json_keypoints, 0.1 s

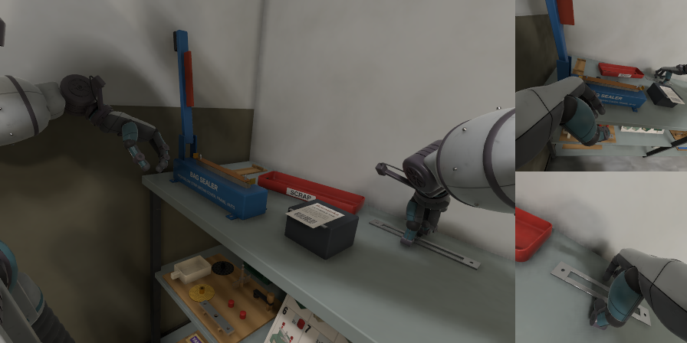R 732 -267 -1, 4 3 -100, 100 -4 4, 28, tips 24 25 133, 25 92 136, 9 55 93. L 293 273 106, 6 -71 -70, -98 -19 11, 30, tips 21 -33 153, 30 -83 155, 6 -83 155. Base. Camera -27 -439 334, 68 68 -29, 72 -68 10
{"right": {"points": [727.4, -269.9, 119.3, 707.8, -265.7, -1.4, 755.7, -267.6, 0.3], "thumb": [24.3, 24.8, 133.2], "index": [25.1, 91.8, 135.6], "middle": [8.8, 54.6, 93.1]}, "left": {"points": [285.5, 357.5, 191.0, 268.4, 267.9, 109.1, 317.2, 277.4, 103.8], "thumb": [21.4, -32.6, 153.3], "index": [29.7, -82.7, 154.6], "middle": [5.7, -83.4, 154.6]}, "base": [0.0, 0.0, 0.000]}

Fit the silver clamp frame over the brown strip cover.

{"right": {"points": [727.5, -270.0, 115.6, 708.2, -265.9, -5.1, 755.8, -267.7, -3.4], "thumb": [24.3, 24.7, 133.3], "index": [25.1, 91.9, 135.6], "middle": [8.9, 54.6, 92.8]}, "left": {"points": [285.4, 357.6, 191.1, 268.1, 267.8, 109.3, 317.5, 277.5, 103.9], "thumb": [21.6, -32.7, 153.4], "index": [29.7, -83.0, 154.6], "middle": [5.7, -83.4, 154.7]}, "base": [-0.1, 0.1, 0.000]}
